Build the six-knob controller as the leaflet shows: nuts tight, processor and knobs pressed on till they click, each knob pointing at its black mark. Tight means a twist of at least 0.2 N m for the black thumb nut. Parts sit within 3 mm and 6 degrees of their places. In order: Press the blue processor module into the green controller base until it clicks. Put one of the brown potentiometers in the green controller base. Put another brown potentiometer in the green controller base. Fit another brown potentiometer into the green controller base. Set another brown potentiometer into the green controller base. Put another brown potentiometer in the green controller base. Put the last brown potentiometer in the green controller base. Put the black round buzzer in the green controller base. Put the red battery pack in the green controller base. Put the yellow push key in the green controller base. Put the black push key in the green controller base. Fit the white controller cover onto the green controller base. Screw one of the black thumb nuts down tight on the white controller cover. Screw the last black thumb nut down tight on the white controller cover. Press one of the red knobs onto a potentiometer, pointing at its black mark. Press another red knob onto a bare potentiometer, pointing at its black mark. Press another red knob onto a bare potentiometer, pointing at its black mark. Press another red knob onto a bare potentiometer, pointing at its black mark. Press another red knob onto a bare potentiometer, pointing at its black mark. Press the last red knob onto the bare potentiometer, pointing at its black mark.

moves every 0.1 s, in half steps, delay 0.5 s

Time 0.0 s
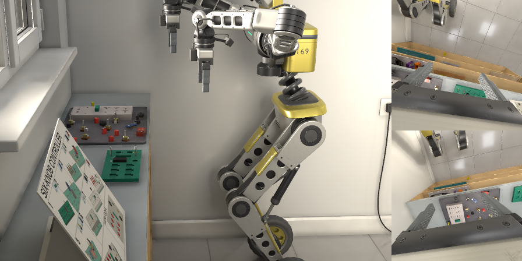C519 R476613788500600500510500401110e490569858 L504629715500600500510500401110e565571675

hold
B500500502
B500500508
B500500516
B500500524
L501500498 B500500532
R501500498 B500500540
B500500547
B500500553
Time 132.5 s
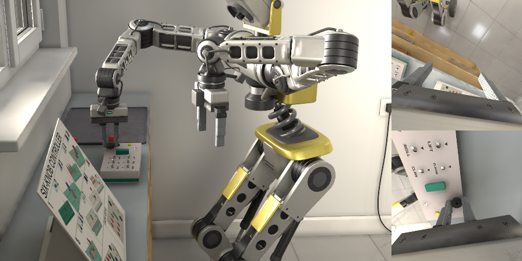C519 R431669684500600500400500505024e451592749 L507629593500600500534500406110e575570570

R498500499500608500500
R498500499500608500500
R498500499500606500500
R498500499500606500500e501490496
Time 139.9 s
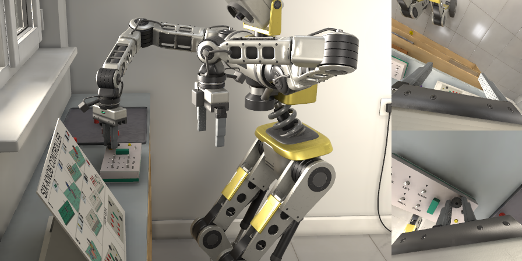C519 R431670684500600500442500581024e451591749 L507629593500600500534500406110e575570570

R497502500500606500500
R497502500500606500500e501490493
R497502500500608500500
R497502500500608500500
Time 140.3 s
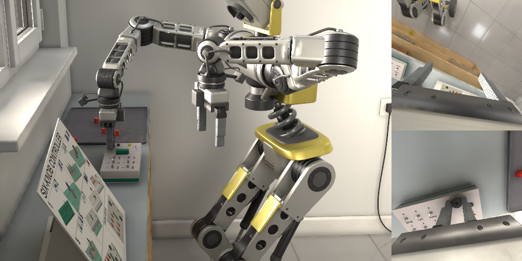C519 R431670684500600500519500598024e451589748 L507629593500600500534500406110e575570570

R499502502500600500500
R499502502500564500500
hold
hold
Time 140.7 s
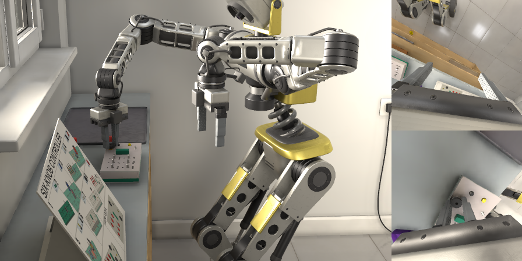C519 R431670684500600500583500555024e451587747 L507629593500600500534500406110e575570570

hold
R499502502500500500510
R499502502500500500508
hold
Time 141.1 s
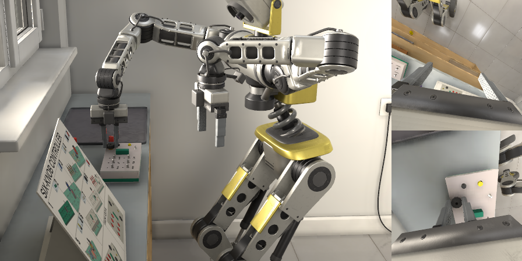C519 R431670684500600500599500510024e451586747 L507629593500600500534500406110e575570570

hold
R501498498500474500500
R501500498500430500500
R500500500500400500500
R500500500502392501500e500504500
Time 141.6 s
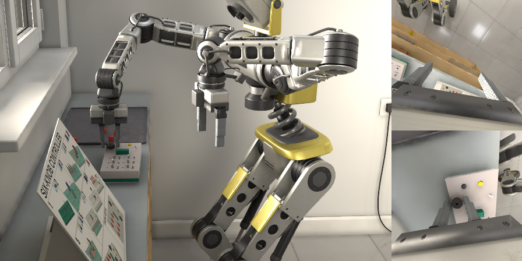C519 R431670684500600500599500510032e451587747 L507629593500600500534500406110e575570570

R498500499502390501500
R501500498500388500500
R500500500498388499500
R499500502500390500500
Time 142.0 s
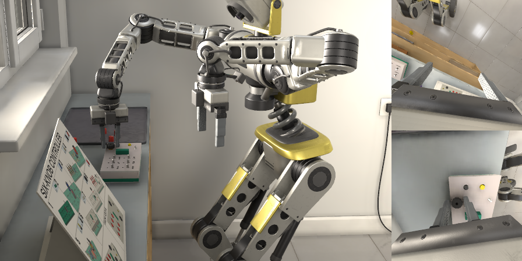C519 R431670684500600500590500543032e451588748 L507629593500600500534500406110e575570570

R497500500499390502500e499504502
R500500500500390500500
R502500501500388500500
R500500500500388500500
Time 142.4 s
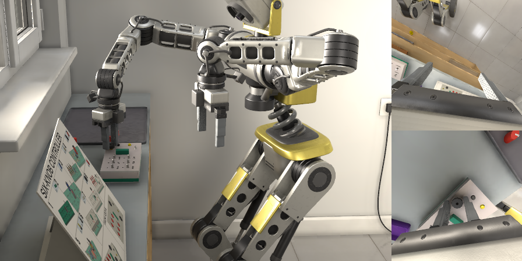C519 R431670684500600500530500595032e451590748 L507629593500600500534500406110e575570570

R500500500500390500500
R500500500500390500500
R501500498500388500500e500502500
R500500500500388500500
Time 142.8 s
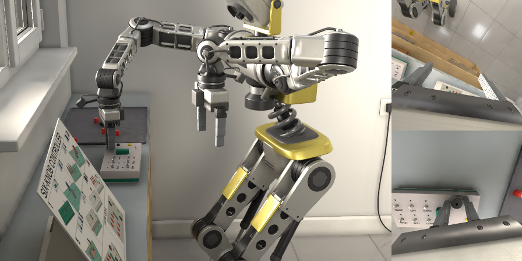C519 R431670684500600500450500587032e451591749 L507629593500600500534500406110e575570570

R500500500500390500500
R500500500500390500500
R500500500500390500500
R500500500500390500500e500500500
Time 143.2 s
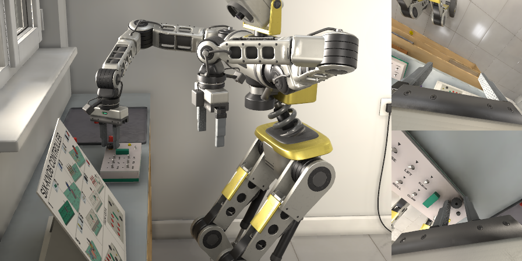C519 R431670684500600500402500522032e451593750 L507629593500600500534500406110e575570570

R500502500500388500500
R500500500500388500500
R500500500500414500500
R500500500500458500500
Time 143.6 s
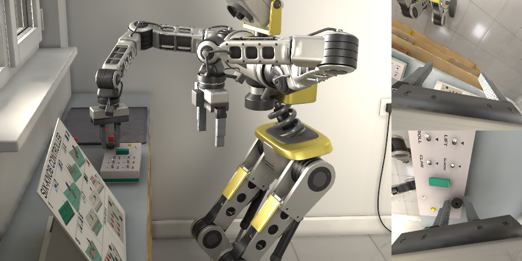C519 R431670684500600500418500443032e451594750 L507629593500600500534500406110e575570570

R500500500500490500468
hold
hold
hold
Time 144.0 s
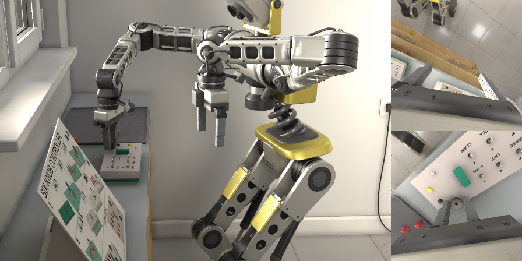C519 R431670684500600500485500401032e451595750 L507629593500600500534500406110e575570570

hold
hold
R500500500498544499500
R500500500498590499500e500494497
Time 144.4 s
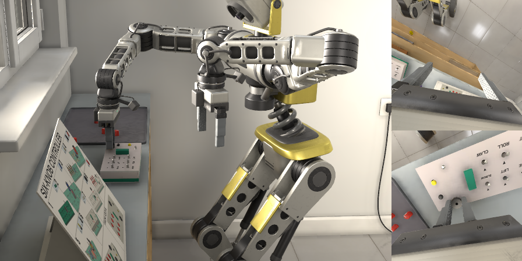C519 R431670684500600500495500400023e451595750 L507629593500600500534500406110e575570570

R500500500500610500500
R500500500500610500500
R500500500500610500500
R500500500500610500500
R498500499500612500500e501488498
R498500499500612500500
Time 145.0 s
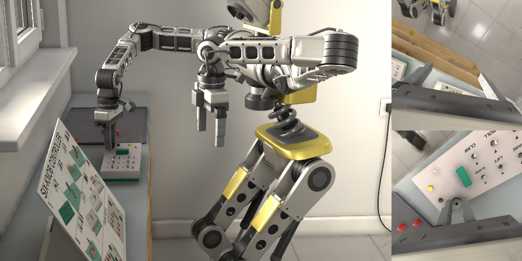C519 R431670684500600500454500411023e451594750 L507629593500600500534500406110e575570570

R498500499500610500500
R498500499500610500500
R498500499500610500500
R498500499500610500500
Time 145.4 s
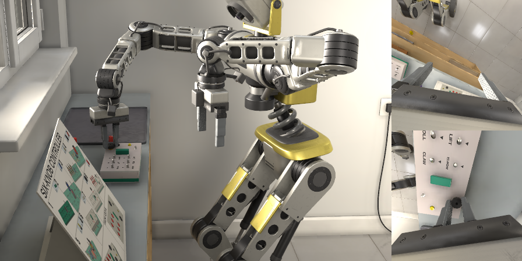C519 R431670684500600500404500474023e451593750 L507629593500600500534500406110e575570570

R498500499500612500500e501490496
R498500499500612500500
R498500499500610500500
R498500499500610500500
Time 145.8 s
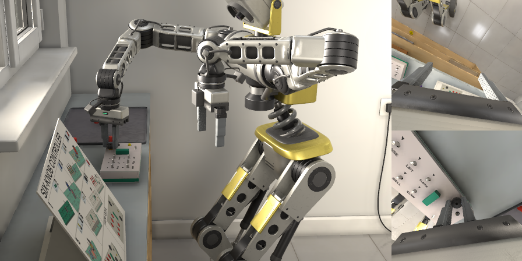C519 R431670684500600500415500553023e451592749 L507629593500600500534500406110e575570570

R498500499500610500500e501490496
R498500499500608500500
R498500499500594500500
R500500500500572500500
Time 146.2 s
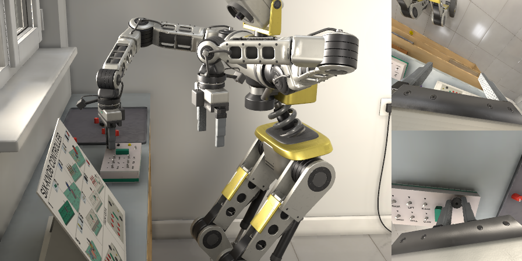C519 R431670684499600500482500598023e451590748 L507629593500600500534500406110e575570570

R500500500500542500500
hold
hold
hold
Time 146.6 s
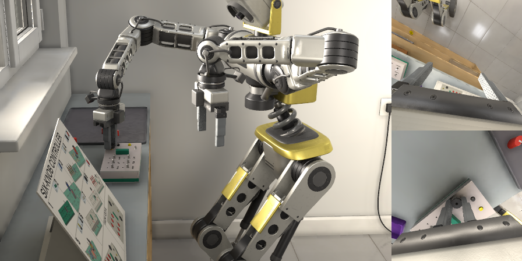C519 R431670684500600501557500582023e451589748 L507629593500600500534500406110e575570570

R500500500500502500510
hold
hold
hold
